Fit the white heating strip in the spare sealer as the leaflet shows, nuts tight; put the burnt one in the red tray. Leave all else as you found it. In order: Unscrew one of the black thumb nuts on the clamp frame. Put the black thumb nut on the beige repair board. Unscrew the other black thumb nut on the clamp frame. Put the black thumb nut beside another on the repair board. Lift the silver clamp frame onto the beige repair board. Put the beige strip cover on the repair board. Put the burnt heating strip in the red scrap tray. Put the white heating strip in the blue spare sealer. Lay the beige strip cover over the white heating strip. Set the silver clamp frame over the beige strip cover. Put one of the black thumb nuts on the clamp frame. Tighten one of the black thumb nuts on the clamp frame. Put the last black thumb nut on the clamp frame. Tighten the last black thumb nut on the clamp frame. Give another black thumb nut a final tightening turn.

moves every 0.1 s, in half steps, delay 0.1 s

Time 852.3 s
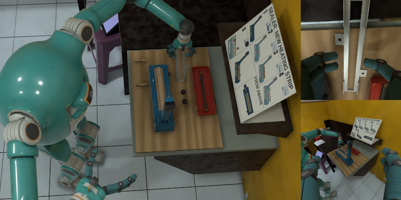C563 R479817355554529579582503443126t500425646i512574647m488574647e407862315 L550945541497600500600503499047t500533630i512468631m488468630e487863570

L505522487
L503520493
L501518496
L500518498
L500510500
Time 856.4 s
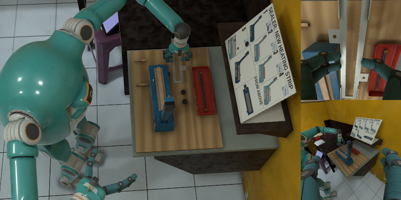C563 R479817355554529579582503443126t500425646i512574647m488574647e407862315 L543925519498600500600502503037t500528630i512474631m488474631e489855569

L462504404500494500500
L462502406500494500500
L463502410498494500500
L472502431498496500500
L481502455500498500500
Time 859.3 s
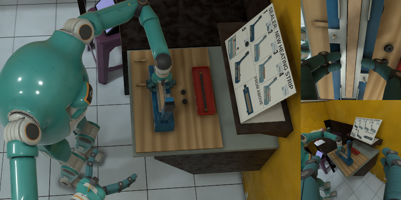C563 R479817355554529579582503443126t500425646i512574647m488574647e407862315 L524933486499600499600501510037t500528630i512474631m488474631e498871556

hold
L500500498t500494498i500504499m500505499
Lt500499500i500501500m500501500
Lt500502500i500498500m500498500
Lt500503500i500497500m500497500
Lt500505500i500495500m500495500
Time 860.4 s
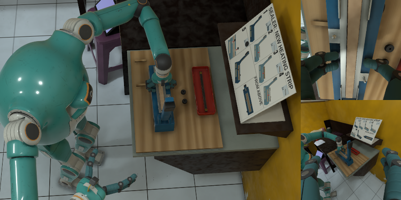C563 R479817354554529579582503443126t500425646i512574647m488574647e407862315 L524933486499600499600501510046t500532630i512470631m488469631e498871556

L524468497500486500500
L555476489502462500500
L579486486502446500500
L587494484500442500500
L583508485500438498500
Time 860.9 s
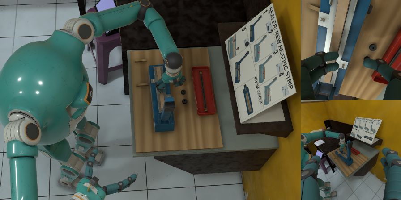C563 R479817354554529579582503443126t500425646i512574647m488574647e407862315 L537927484499600500592501539045t500532629i512469631m488469630e502870551

L573528487500432498500
L555550491501432498500
L536568494501438498500
L520568497500450498500
L512550499500466498500
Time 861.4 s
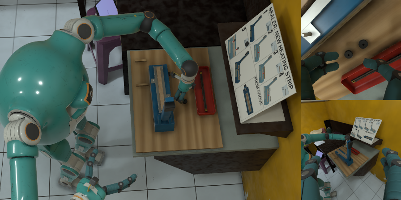C563 R479817354554529579582503443126t500425646i512574647m488574647e407862315 L553939481499600500554500584045t500532629i512469631m488469630e506877540

L506528499500480500500
L502512500
hold
hold
L496510499t500494500i500505499m500504500
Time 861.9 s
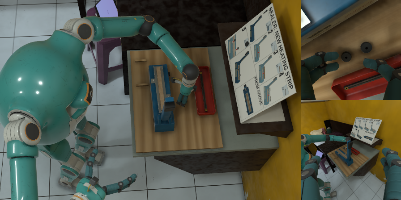C563 R479817354554529579582503443126t500425646i512574647m488574647e407862315 L554944481500600500543500590045t500532629i512469631m488469630e506880538

L493522496500500498500t500493500m500505500
L493526496i500505499
L498522499t500496500i500505500m500505500
L500514500i500504500m500505500
Lt500498500
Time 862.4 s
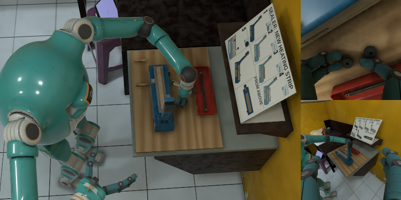C563 R479817354554529579582503443126t500425646i512574647m488574647e407862315 L553949481500600500543500590033t500525629i512475630m488475630e505883538

Lt500502500i500501500m500500501
Lt500499499i500502499m500502499
Lt500499500i500501500m500501500
Lt500498499i500502499m500503499
Lt500495501i500504501m500504501
Lm500504501
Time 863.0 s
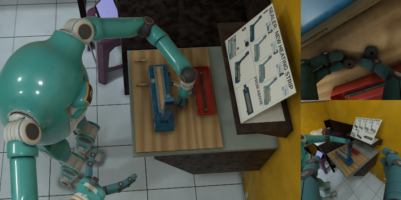C563 R479817355554529579582503443126t500425646i512574647m488574647e407862315 L553950480500600500543500590028t500524629i512478630m488479630e505883538

Li500504501m500504501
Lt500497500i500505500m500505500
Lt500497500i500505500m500503500
Lt500502500i500505500m500500499
Li500505500
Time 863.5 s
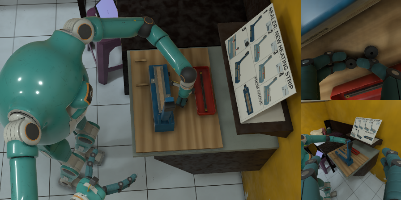C563 R479817354554529579582503443126t500425646i512574647m488574647e407862315 L553949480500600500543500590018t500519630i512484631m488483631e505883538

Lt500502499i500505500m500500499
Li500505500
Li500505500
Li500505500
Lt500497500i500501500m500501500
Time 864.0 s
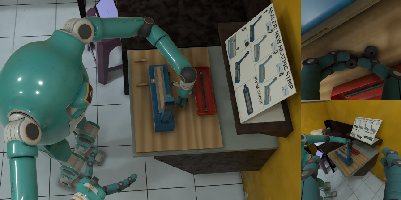C563 R479817354554529579582503443126t500425646i512574647m488574647e407862315 L553950481500600500543500590017t500521629i512491631m488483630e505883538

Lt500493498i500502498m500504499
Lt500492497i500503497m500505498
Lt500496499i500502499m500504499
L500496500t500496499
L498478500500496500500t500495498i500501500m500506498
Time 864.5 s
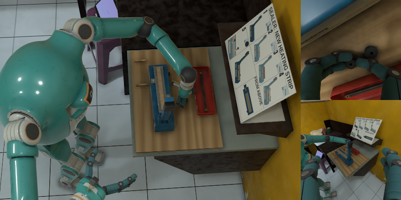C563 R479817355554529579582503443126t500425646i512574647m488574647e407862315 L553950481500600500543500590012t500518629i512495629m488483631e505883538

L496454499500490500500
L493424497500482500500t500494497i500502499m500507497
L491404498502478500500i500503499m500508497
L483396498500476500500t500493497
L470404495500474502500t500492496m500509496
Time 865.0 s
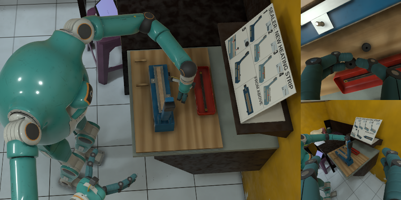C563 R479817355554529579582503443126t500425646i512574647m488574647e407862315 L551934480501600500532500595011t500518630i512496629m488483631e506877540

L444430488500472502500i500502499m500510495
L424462483500474502500t500491495
L431484487500480502500i500502500m500512495
L451496491500486500500
L474502494t500492496i500500501m500511495
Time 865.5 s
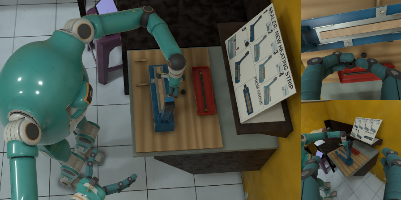C563 R479817354554529579582503443126t500425646i512574647m488574647e407862315 L537918477501600500509500600010t500517630i512498628m488482631e506873544

Lt500493496i500498501m500510495
hold
L500500500500500502500
Li500499501
L500502498500498500500
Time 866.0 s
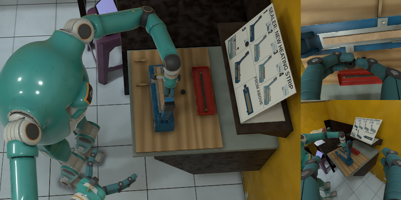C563 R479817354554529579582503443126t500425646i512574647m488574647e407862315 L533918476501600500506500600010t500517630i512497629m488482632e505873544

L495518497500486500500
L489536496500476502500
L489540496500480502500
L496534499500490500500
L500524500
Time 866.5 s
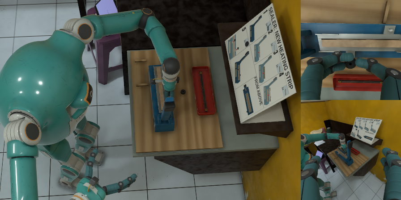C563 R479817354554529579582503443126t500425646i512574647m488574647e407862315 L532924476499600500493500600010t500517630i512497629m488482632e504877544

L500516500
L500510498
L500510500i500499502m500511494
L500510500
L500510500
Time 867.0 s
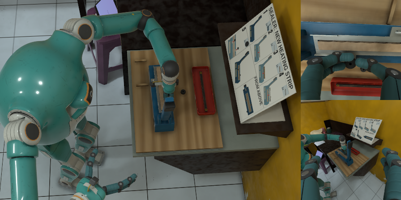C563 R479817354554529579582503443126t500425646i512574647m488574647e407862315 L531929475500600500492500600010t500517630i512497629m488482632e503879544

L500506500
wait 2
L500502500t500496498m500506497
Lt500499500m500501500
Lt500502500i500498500m500498500
Lt500503500i500497500m500497500
Lt500505500i500495500m500496500
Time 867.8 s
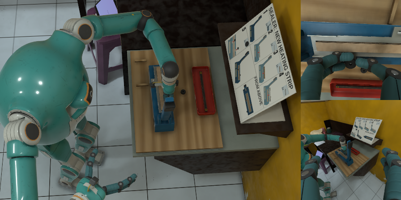C563 R479817354554529579582503443126t500425646i512574647m488574647e407862315 L531930475500600500492500600012t500518630i512496630m488481632e503880544

L500500500t500508499i500486500m500492499
Lt500504499i500483500m500494499
Lt500501499i500487500m500499499
Lm500503500
hold
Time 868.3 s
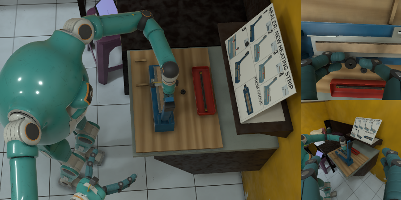C563 R479817354554529579582503443126t500425646i512574647m488574647e407862315 L531930475500600500492500600029t500524629i512480630m488475631e503880544

L502500501t500499500
L506500501
L508498500
L506498501
L504500501
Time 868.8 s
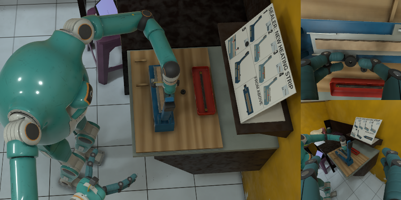C563 R479817355554529579582503443126t500425646i512574647m488574647e407862315 L533930476500600500492500600027t500523629i512479630m488478631e503879544

hold
hold
hold
L500502500500496500500t500495500i500505500m500505500
L500504502498494500500
Lm500505499
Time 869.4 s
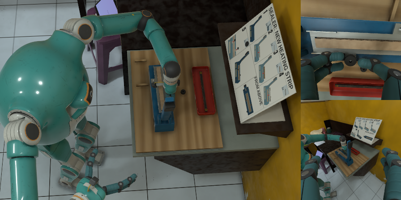C563 R479817354554529579582503443126t500425646i512574647m488574647e407862315 L533930476500600500490500600023t500521629i512481630m488480631e503879544

Lt500497500i500505500m500505499
Lt500502500i500501500m500501500
L500500500502506500500t500500499i500502499m500502499
L502500500500546498500t500496497i500504497m500504497
L502500500500588500500t500494497i500506497m500506497
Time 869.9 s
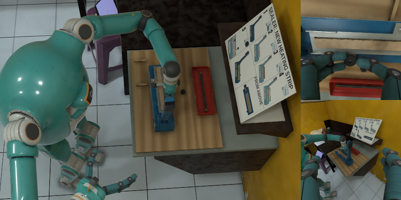C563 R479817354554529579582503443126t500425646i512574647m488574647e407862315 L533930476500600500496500600018t500519629i512484631m488483631e503879544

L502500501500606500500
L502500500500610500500t500494498i500507497m500507498
L502500500500612500500
L502500500500612500500
L502500500500610500500
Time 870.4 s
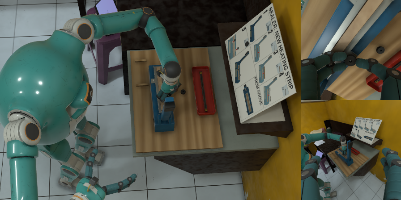C563 R479817354554529579582503443126t500425646i512574647m488574647e407862315 L534930476500600500582500557016t500518629i512484631m488484631e505875545

L502502500500610500500
L502502500498612500500t500494497
L501502498498612500500
L501502498500612500500
L501500498500610498500
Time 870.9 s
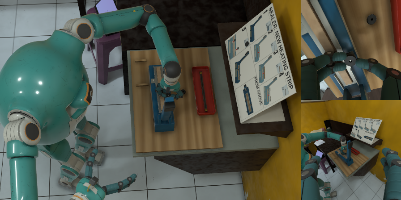C563 R479817355554529579582503443126t500425646i512574647m488574647e407862315 L533930475499600500590500457016t500518629i512484631m488484631e506871545

L500500498500610498500
L500502498500610500500
L500502498500610500500
L500500498498612500500
L500500498498612500500
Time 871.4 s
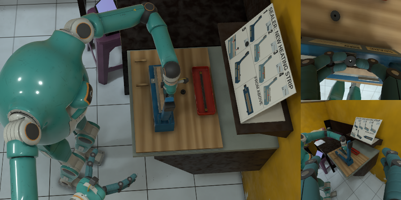C563 R479817355554529579582503443126t500425646i512574647m488574647e407862315 L533930475500600500509500400016t500518629i512484631m488484631e507868545

L497500497500612500500
L498500499500612500500
L498502499498612500500
L498502499498610500500
L498500499500612500500
